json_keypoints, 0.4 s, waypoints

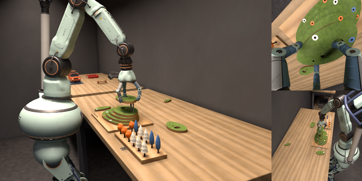R 300 -237 119, 0 0 -100, 91 42 0, 88, tips 0 -52 146, 45 26 147, -46 26 147. Base. Camera -150 -1396 397, 39 90 -19, 92 -40 -4
{"arm": {"points": [299.9, -236.1, 239.1, 250.8, -259.4, 119.2, 349.0, -213.7, 119.0], "thumb": [0.0, -51.7, 146.4], "index": [44.9, 26.5, 146.6], "middle": [-45.8, 25.9, 146.6]}, "base": [0.0, 0.0, 0.000]}

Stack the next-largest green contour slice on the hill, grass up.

{"arm": {"points": [299.6, -236.7, 228.8, 257.2, -256.7, 108.8, 342.0, -217.5, 108.7], "thumb": [0.0, -42.3, 145.5], "index": [32.4, 20.1, 145.6], "middle": [-33.0, 18.7, 145.6]}}
